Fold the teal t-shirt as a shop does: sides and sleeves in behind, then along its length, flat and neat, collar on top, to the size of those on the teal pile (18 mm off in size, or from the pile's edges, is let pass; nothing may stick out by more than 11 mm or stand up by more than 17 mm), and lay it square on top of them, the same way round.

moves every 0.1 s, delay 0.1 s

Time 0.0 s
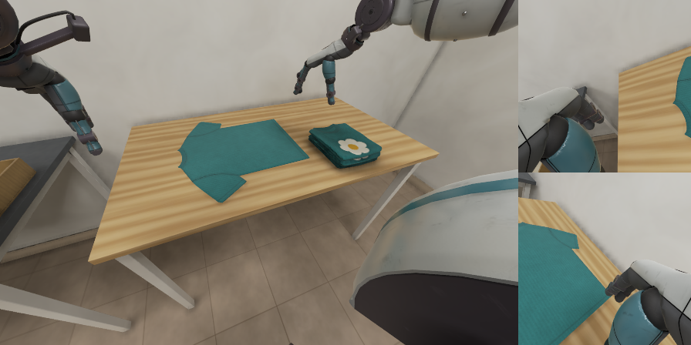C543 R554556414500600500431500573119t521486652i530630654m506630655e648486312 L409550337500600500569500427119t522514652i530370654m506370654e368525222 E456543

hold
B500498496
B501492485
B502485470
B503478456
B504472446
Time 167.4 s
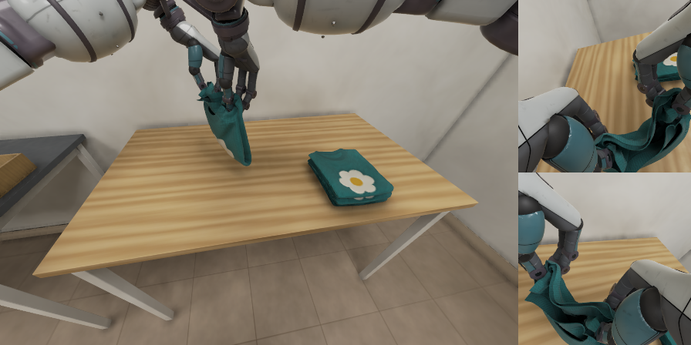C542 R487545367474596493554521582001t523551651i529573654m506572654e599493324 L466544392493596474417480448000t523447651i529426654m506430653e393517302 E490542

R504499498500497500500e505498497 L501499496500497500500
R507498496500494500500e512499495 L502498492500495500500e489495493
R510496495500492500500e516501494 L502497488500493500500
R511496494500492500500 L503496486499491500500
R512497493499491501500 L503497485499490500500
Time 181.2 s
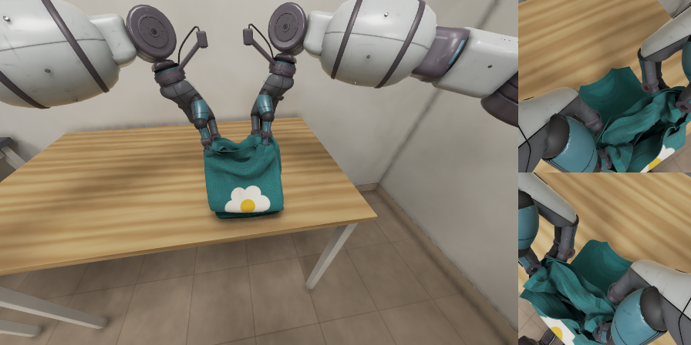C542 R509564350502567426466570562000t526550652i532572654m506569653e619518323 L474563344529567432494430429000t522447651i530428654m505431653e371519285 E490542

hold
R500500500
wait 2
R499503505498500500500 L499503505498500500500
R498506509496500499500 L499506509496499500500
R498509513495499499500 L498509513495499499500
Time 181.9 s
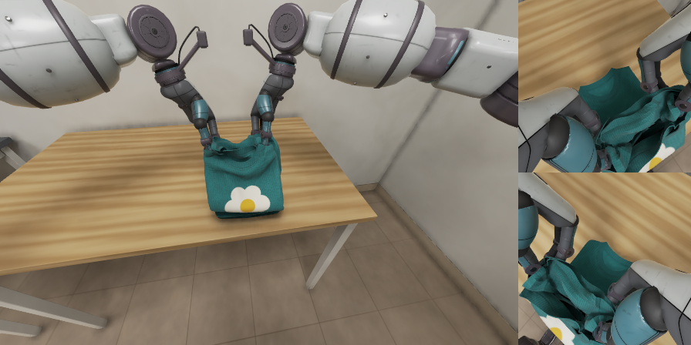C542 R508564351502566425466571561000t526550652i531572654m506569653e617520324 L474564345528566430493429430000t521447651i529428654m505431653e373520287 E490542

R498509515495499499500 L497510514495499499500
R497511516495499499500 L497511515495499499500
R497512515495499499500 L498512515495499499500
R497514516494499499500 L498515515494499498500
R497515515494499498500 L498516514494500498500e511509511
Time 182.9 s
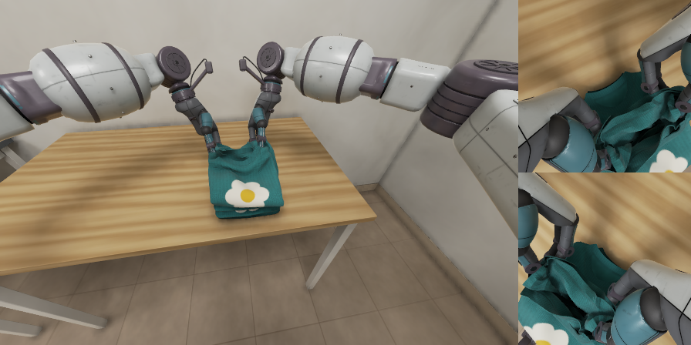C542 R506578366507548412468584543000t526550652i531572654m506569653e601530332 L472578359533548419491416447000t521447651i529428654m505431653e383531297 E490542

R498510506497499499500e489503504 L500510506497500499500
R500506503 L500506503498500499500
L500502500
R500499499500500500500
hold
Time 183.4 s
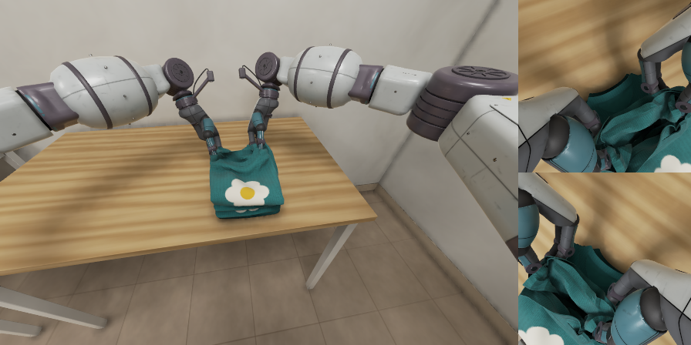C542 R506582368508544411469586540000t526550652i532572654m506569653e598530333 L472581361535544417490414450000t521448651i529428654m505431653e384533298 E490542

hold
hold
R500502501501500500500 L500502500501500501500
R500504502503500501500 L500504499503500501500
R500506502504500501500 L500505499504500501500
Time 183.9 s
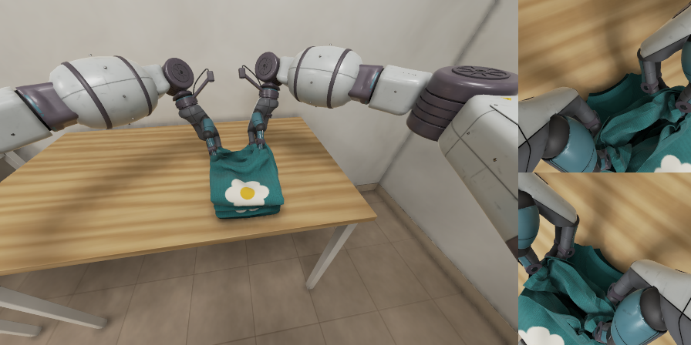C542 R506582368508545411469586541000t526550652i532572654m506569653e598531333 L472582360534545418491414449000t521448651i529428654m505431653e384533297 E490542

R500507502505500501500 L500506499505500501500
R500507503505500501500 L501507498505500501500
R500507504505500502500 L500508499505500501500e494497495
R500507503505500502500 L500507498505500502500
R500507502505500501500 L501506499505500502500
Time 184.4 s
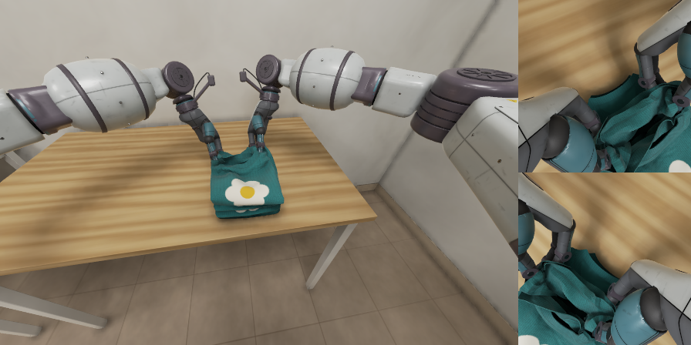C542 R506586370507553416466581548000t526550652i532572654m506569653e601531332 L472586360533553422493419442000t521447651i529428654m505431653e381532295 E490542

R500506502505500501500 L501507498505500501500t504476489i500520492m501506497
R500505502504500501500 L500507499m501506497
L500505499501500500500t504474488i500521491m501506497
R500502501
hold
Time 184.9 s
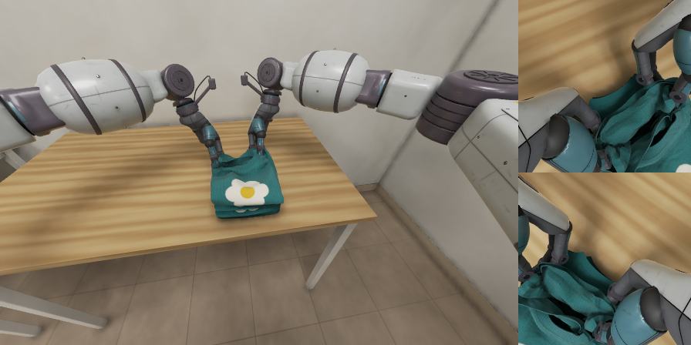C542 R506589371506559419465577554000t526550652i532572654m506569653e603532332 L472588360532559426494423437000t522448651i531428654m505432652e380532294 E490542

L500503500
Rt499527489i498479492 Lm501506497
Rt498520492i498484494m500495498
R500501501t498521492i498483494
R500501502t498522491i498482493m501494497
Rt499523491
Rt498517494i498486495m501496498
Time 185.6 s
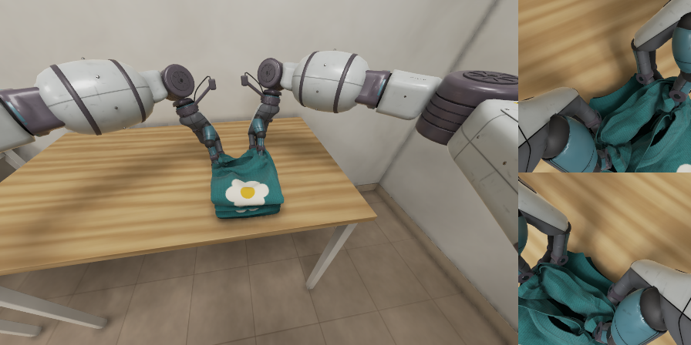C542 R506589371506559419465577554001t526549653i531572655m506569653e602532332 L472588360532559426494423436000t522448651i532428654m506432652e379532294 E490542

Rt497513495i498489496m500497499
Ri499488496
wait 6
R501500500 L501502499
R501499499t498511497i499490497m500498499 L500501499t502479491i498517493m500504498
R501498499t497501499i500497498m500502500 L500500499t500496498i498507498m500498500
Rt497497500i500499499 L500499498t499507502i498501500m500496502
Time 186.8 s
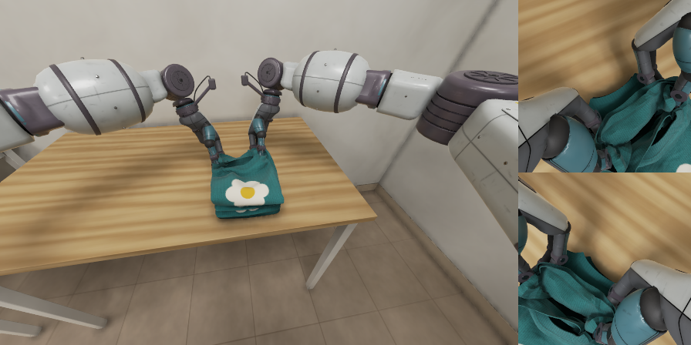C542 R506589371506559419465577553002t524548653i530572655m506570654e603532332 L472588359532559426494423436000t522448651i531428654m506432653e379532294 E490542

R501498499t497492500i500503499m500505500 L500499498t499513502i499496500m500492502
Rt497495500i500501500m500503501 L500499498t500510502i499498500m500494502
R501498499t498493500i500505500m500506501 L501499498t500510501i500495500m500491501
R501498499t499497500i500502500m500505501 L501499499500500500500t500502500i500499500
Rt500495500i500505500m500508500 L500499499t500503500i500496500m500489501
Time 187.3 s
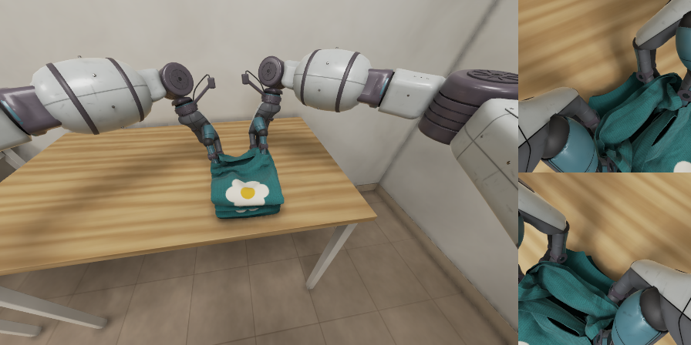C542 R506588370506559419465577554016t521539653i530576654m506576654e604531331 L472587359532559426494423436017t521462653i530424654m506426653e379531293 E490542

R500499499t501499500i500502500 L500499499t501500500i500498500m500490502
R500499499t501496500i500505500m500508500 L500499499t500504500i500495500m500487502
R501499499t500498500i500502500m500506501 L500500499t500502500i500498500m499490502
R501499499t500495500i500505500m500509501e503495498 L500500499t500505500i500496500m499487502
R500499501t500495500i500505500m500509501 L500500501t500505500i500495500m499487502
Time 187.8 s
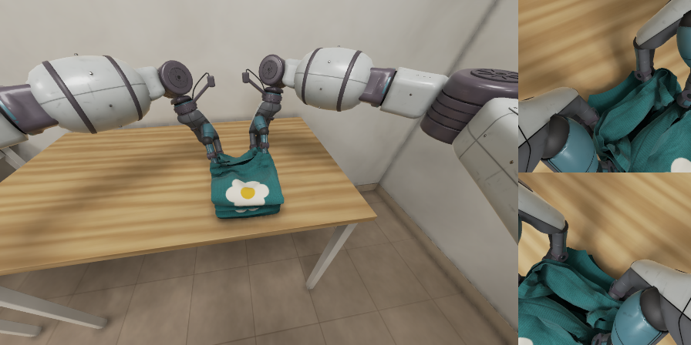C542 R507587370506559419465577554027t521535653i530581654m506584654e604530331 L472586358532559426494423436026t521465653i530419654m506418654e378531293 E490542

R499499506 L499499506m500487502
R498499511501501500500 L498500512500500500500
R498498516 L498499516501501500500
R498497518502501501500m500501500 L497498518501502500500m499493501
R498495517502501501500t500503500i500499500 L497496520501501500500m499495501
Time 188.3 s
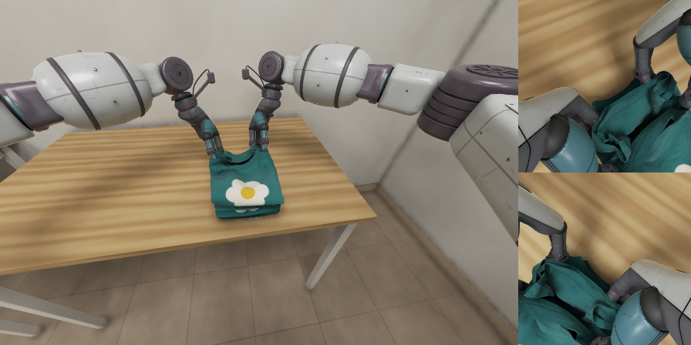C542 R506585376505560420466576555036t521531653i530585654m506591655e601530332 L471584364531560426494424435037t521469653i530415654m506409655e381531295 E490542

R498493517502501500500t501507499i500497499m500497499 L496495520502501500500m500498500e511495509
R497492517502502500500t501511498i500494499m500495499 L497493520502502500500t500496499i500501500m500501499e511492507
R498491516502502500500t500497500i500501500m500497500 L496491519502502501500t501491498i500504499m501505498
R498489515503501501500t499493501i500503501m500497500 L497490518502501501500t501486497i500507498m500507498
R499490514503501501500 L497490517503501501500t500504501i500499501m500503500
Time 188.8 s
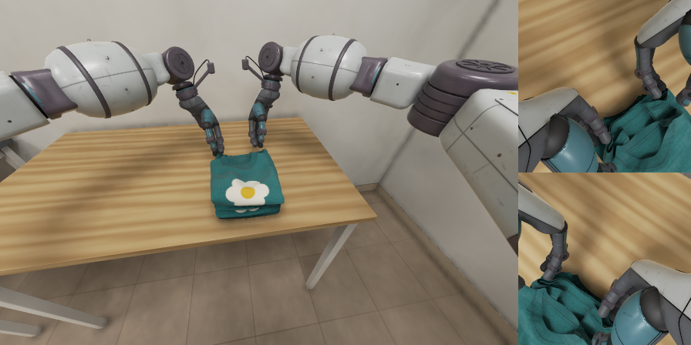C542 R505581385502563423467573559031t522534653i530584654m506586654e596528334 L469580374529563428492426433025t522461651i530419653m506411654e388528300 E490542

R499488512502502500500 L497488516503502500500m500504501
R500487510502502500500e495490501 L497488514502502500500i500496501m500502501
R500486508e497489499 L496488513502501501500
R500486506502501501500 L497487511502501501500
R500488504502501500500 L498487509502502500500
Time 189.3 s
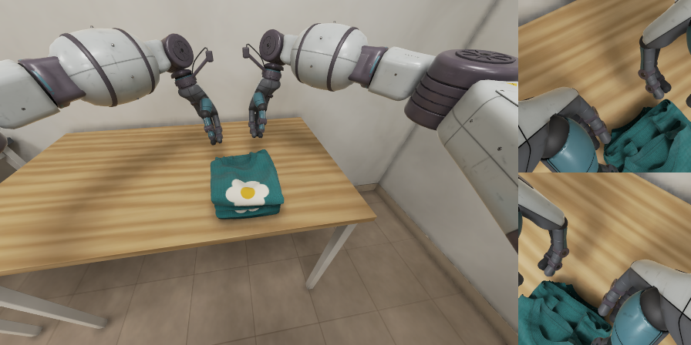C542 R504575390499566425468571563034t521531653i530585655m506585654e594524334 L467574382526566430491429430034t521469653i530415654m506414655e393525303 E490542

R501488503502502500500 L498489508502502500500
R500489502502501500500 L498490507
R501490501 L499491504501500501500
L499494502
R500498500500501501500
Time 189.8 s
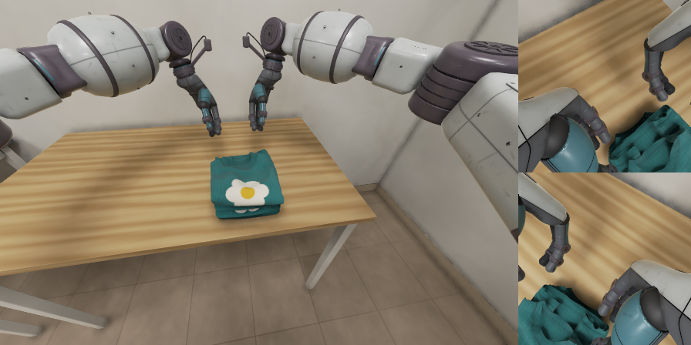C542 R505570392498568427469569565034t521531653i530585655m506585654e594522334 L466569385525568431491431429034t521469653i530415654m506414655e395523304 E490542

hold
R500501500500500500500
hold
L500500500
hold
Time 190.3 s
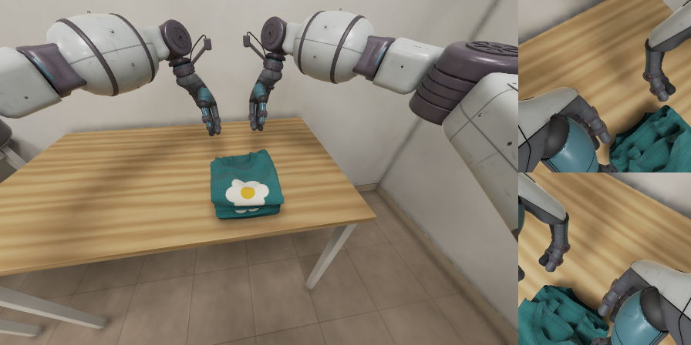C542 R505570391498568427469569565034t521531653i530585655m506585654e595522334 L466570385525568431491431429034t521469653i530415654m506414655e395523304 E490542

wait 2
R500499493502497501500t500499500i500501500m500501500 L501504497t500503500i500497500m500497500
R501499485504494503500 L502508494501500502500
R502498481505492504500 L502511492501499503500
R502498480506491504500e520500493 L503512491501499503500
R501499478507490504500e521498492 L502514491501499503500t500501500e493500496
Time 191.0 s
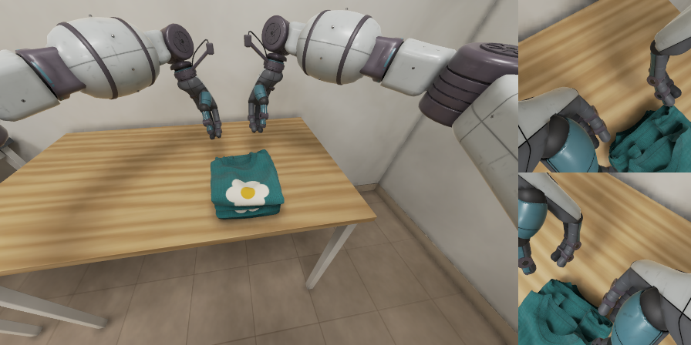C542 R505569385501572431460564566035t521530653i530586655m506586654e602522331 L467573383523569432493431428039t521472653i530412654m506412655e392524303 E490542

R499500476507489505500e522500491 L502515491501499503500
R499499475507488506500 L502513490501499504500
R499500474507487506500 L503513489501499504500
R498502474508487506500 L503513490501498504500
R496502474508487506500 L502512491501498504500
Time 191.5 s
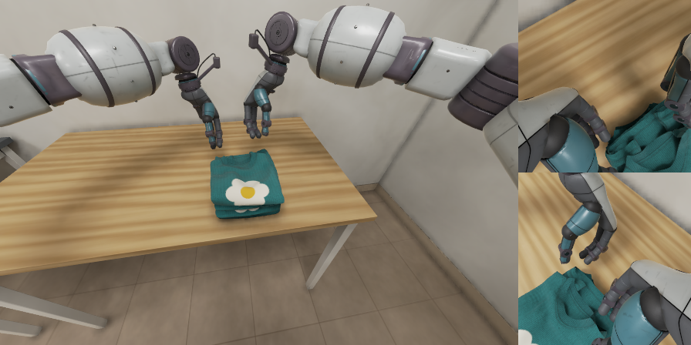C542 R505569374508581442442551564035t521530653i530586655m506586654e612523327 L468580378520572433498432427040t521472653i530412654m506411655e390523301 E490542

R494502473508486506500e516503492 L502510492500499503500
R493503473508485506500 L502509492500499503500
R492504474508485506500 L502508493501499503500
R491506474509486507500 L502506495
R490506475509486507500 L501504495500500501500
